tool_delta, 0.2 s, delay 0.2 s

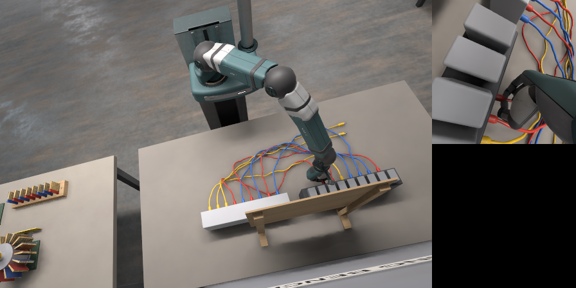R 285 1145 330, 61 78 -14, -77 63 14, 0, tips 15 39 105, 19 54 108, 6 45 62. Base. Camera 2004, -17 89 43, 98 18 0

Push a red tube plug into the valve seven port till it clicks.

R496501500501500500501t506517489i504481487m500500500 B501500498
